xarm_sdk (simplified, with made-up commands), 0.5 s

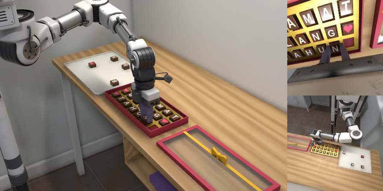R 572 -224 34, 0 -1 -100, 2 -100 1, 29. Base. Camera 62 -1114 706, 43 76 -50, 86 -51 -4
arm.set_servo_cartesian([572.2, -224.1, 34.1, 179.6, -0.2, 1.2])
arm.set_gripper_position(227)
base.move(0.0, 0.0, 0.0)

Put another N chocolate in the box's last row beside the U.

arm.set_servo_cartesian([572.2, -224.0, 26.4, 179.6, -0.2, 1.2])
arm.set_gripper_position(343)
base.move(-0.2, 0.1, 0.0)
